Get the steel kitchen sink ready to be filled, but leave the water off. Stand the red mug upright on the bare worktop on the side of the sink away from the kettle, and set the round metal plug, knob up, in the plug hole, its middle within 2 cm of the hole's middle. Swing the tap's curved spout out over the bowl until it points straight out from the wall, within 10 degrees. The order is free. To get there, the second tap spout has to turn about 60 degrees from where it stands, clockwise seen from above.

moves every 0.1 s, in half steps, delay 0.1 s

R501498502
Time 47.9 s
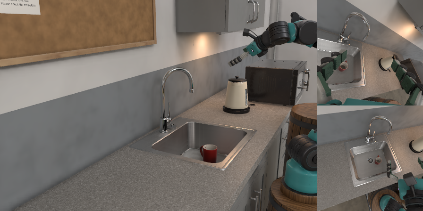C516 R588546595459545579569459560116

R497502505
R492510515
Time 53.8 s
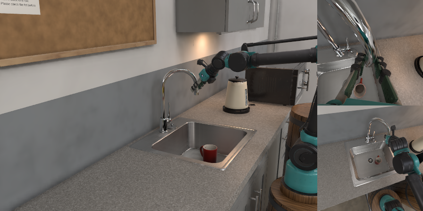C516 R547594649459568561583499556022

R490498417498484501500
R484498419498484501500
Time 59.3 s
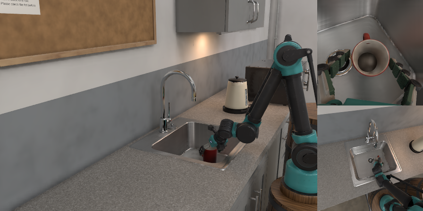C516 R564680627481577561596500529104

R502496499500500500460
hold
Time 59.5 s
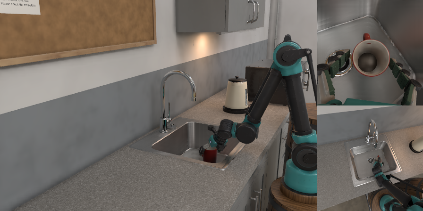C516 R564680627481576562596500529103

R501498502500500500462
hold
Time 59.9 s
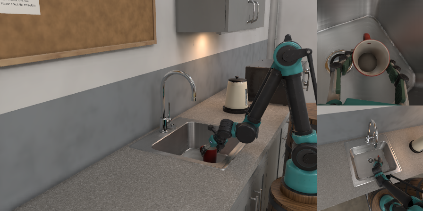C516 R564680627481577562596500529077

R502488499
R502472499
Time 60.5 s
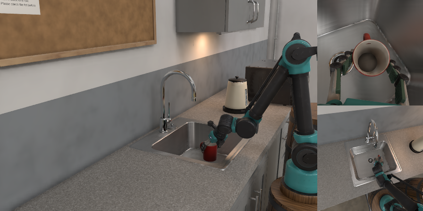C516 R564672627482577561596500529077

hold
hold
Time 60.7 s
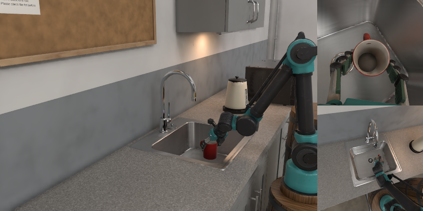C516 R564671627481577561596500529077

hold
R497486490
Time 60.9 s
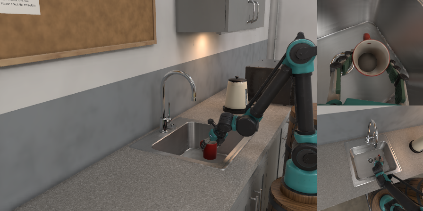C516 R564671627481577562596500529077

R489474478
R478458461
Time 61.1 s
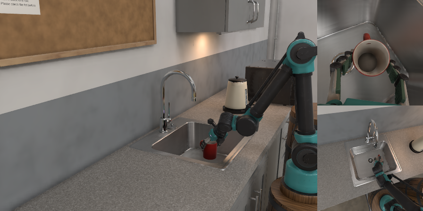C516 R563670625482577561596499529077

R468444446
R460434434
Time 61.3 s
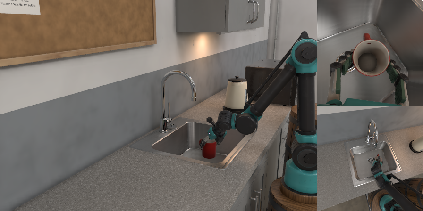C516 R560665620482577561596499529077

R456428430
R453426429498496501500
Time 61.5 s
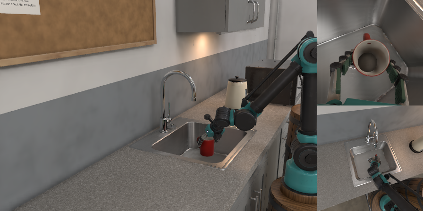C516 R555658613482577562596499529077

R452428428498494501500
R451432424501490502500
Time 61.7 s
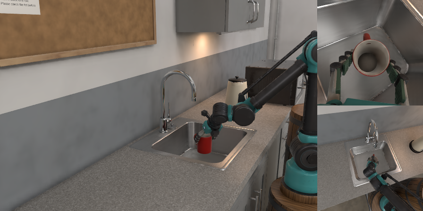C516 R551652607481577561595499530077

R450436422501488502500
R450442419500486503500
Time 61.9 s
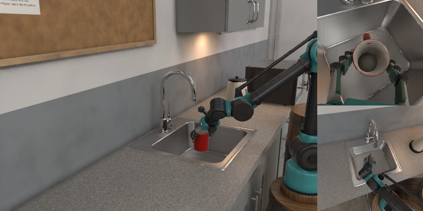C516 R546644599480577561594499533077

R445446416498484501500
R443452414498484501500
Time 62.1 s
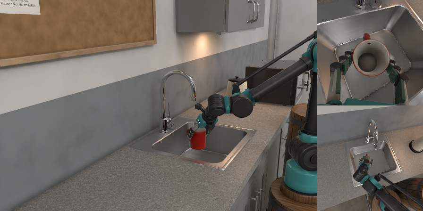C516 R539637587475577559592500539077

R442458413498484501500
R441464411500484500500
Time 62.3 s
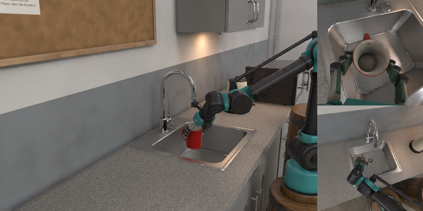C516 R533632578472577558590500544077

R439468410500484500500
R440474407500484503500
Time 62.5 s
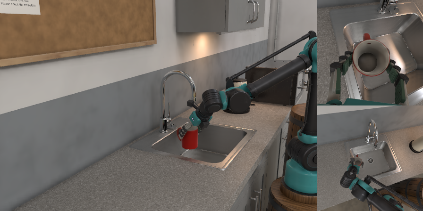C516 R526628568469577556587499549077

R440480407500484503500
R438482405498486501500
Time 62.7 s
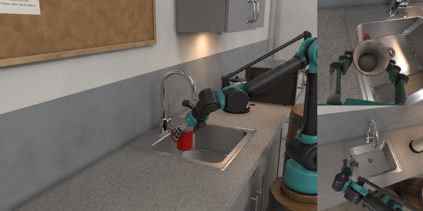C516 R519626558465576554584500554077

R437482407498486501500
R438486408498488501500
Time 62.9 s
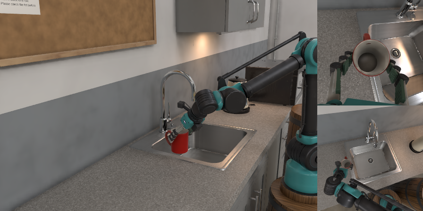C516 R514625550463577553582500557077

R441492409498492501500
R446512417
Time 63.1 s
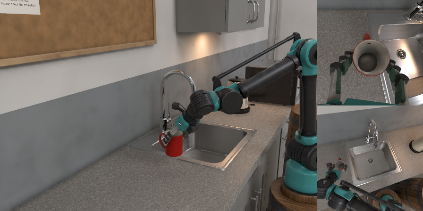C516 R507624540461577551580500561077

R456536432500498500500
R474550459
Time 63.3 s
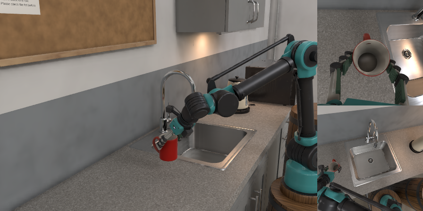C516 R500626529460577551579500562077

R488550479
R498536491
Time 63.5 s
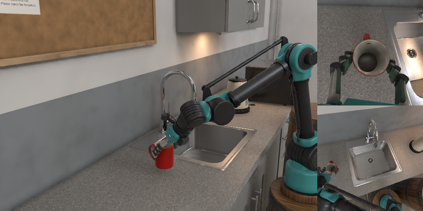C516 R498631525461577551579500562077

R500522497498500501527
R503510500
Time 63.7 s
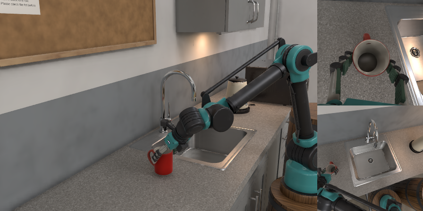C516 R497636524460577551578500562077

hold
hold
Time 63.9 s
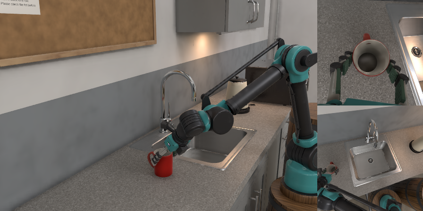C516 R497637524460577550579500562077

hold
hold
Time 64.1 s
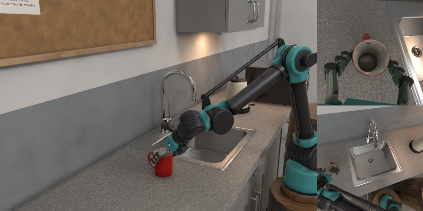C516 R497637524460577550579501562094

hold
hold
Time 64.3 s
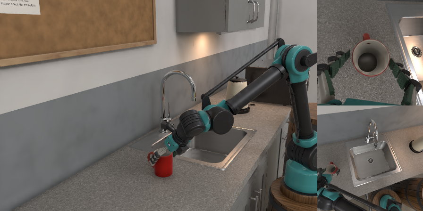C516 R497637524460577550579501562104

R508486494
R512472487
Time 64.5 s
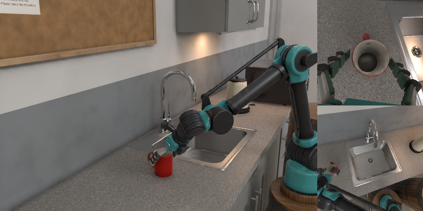C516 R497637524460577550579501562104

R523450478
R534436472
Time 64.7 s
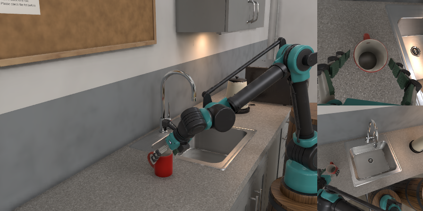C516 R499634522460577550579501562104

R545434485
R552442509499502498500
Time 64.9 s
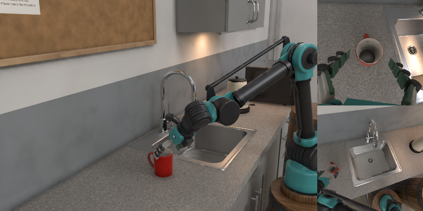C516 R504625519460577550579501562104

R557460543496508495500
R564478569493514495500
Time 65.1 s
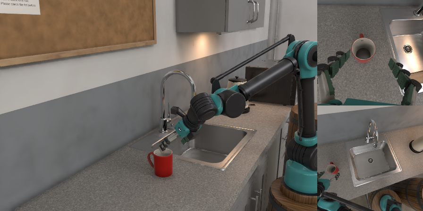C516 R508621521461578550579500561104

R565490584489520493500
R565494586487524490500
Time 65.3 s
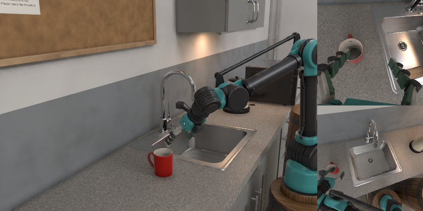C516 R517619533468581549584501554104

R561496582484528490500
R555496574482530491500
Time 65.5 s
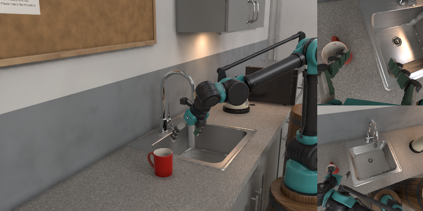C516 R522619540474584547588501548104

R551494567482532491500
R547496562484532493500
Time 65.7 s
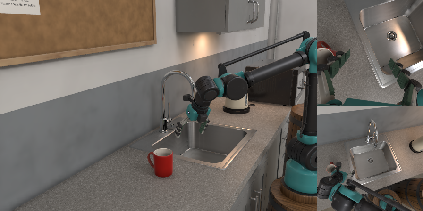C516 R528619547482588544593501537104

R546496561482532494500
R548496559481530496500
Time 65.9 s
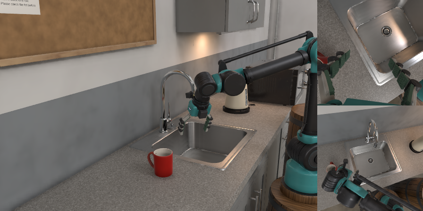C516 R534619556491592538597501522104

R546496558481530496500
R545494559482532497500
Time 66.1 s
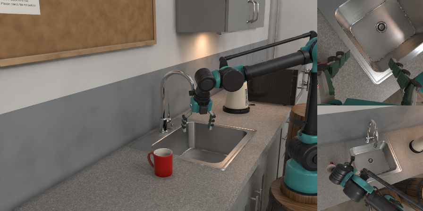C516 R537619561494594533599501514104

R545494559480532498500
R545496559482530500500
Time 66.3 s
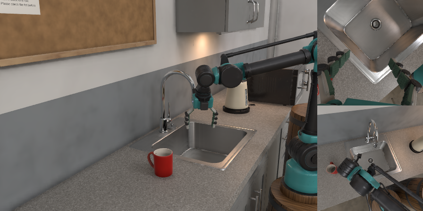C516 R542619567499597526600500502104

R545496559482530500500
R545496559481530503500
